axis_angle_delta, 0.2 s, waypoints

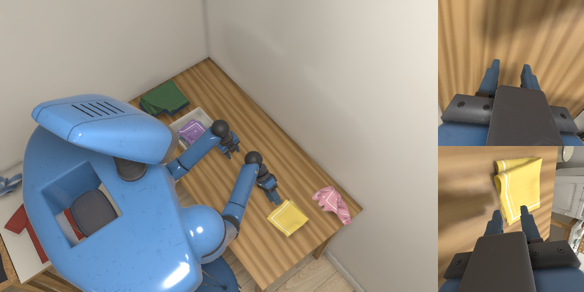R 497 -101 862, 4 -64 -77, 2 -77 64, 34. L 482 181 913, 20 -7 -98, -98 -1 -20, 40. Base. Camera -26 -516 2378, 28 44 -85, 80 -60 -5

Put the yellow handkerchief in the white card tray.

right position: 0.2 -1.4 2.0; rotation: 0.95 -0.31 -0.07 7.1
left position: 0.0 -0.1 0.1
base: 0.0 0.0 0.0
